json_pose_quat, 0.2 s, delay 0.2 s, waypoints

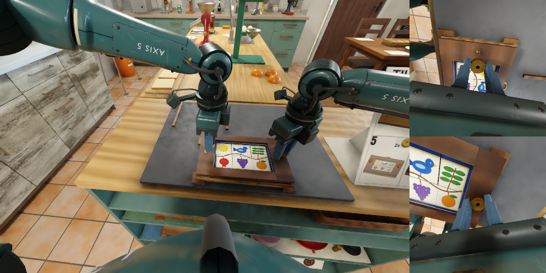R 418 -191 65, 1 0 -100, 51 -86 0, 25. L 425 9 87, 0 0 -100, 99 -14 0, 26. Base. Camera 111 5 404, 72 4 -69, 6 -100 0
{"right": {"position": [0.418, -0.191, 0.065], "rotation": [0.001, 0.965, 0.262, 0.003], "gripper": 0.025}, "left": {"position": [0.425, 0.009, 0.087], "rotation": [0.003, 0.755, 0.656, 0.001], "gripper": 0.026}, "base": [0.000, 0.000, 0.000]}

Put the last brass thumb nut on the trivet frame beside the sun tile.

{"right": {"position": [0.418, -0.191, 0.063], "rotation": [0.001, 0.965, 0.261, 0.002], "gripper": 0.016}, "left": {"position": [0.422, 0.008, 0.080], "rotation": [0.002, 0.754, 0.657, -0.002], "gripper": 0.016}}
